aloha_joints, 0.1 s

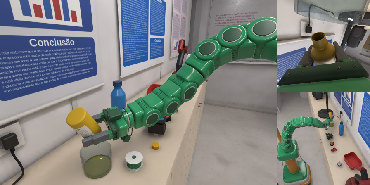R joints -29 13 25 25 -78 -14 -7, 786 353 149, 58 81 -9, -78 52 -35, 58. Camera 464 627 404, 43 -85 -32, -90 -45 -1
[-0.501, 0.234, 0.436, 0.441, -1.367, -0.250, -0.120, 0.61]

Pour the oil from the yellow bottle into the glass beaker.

[-0.500, 0.234, 0.436, 0.441, -1.367, -0.250, -0.120, 0.51]
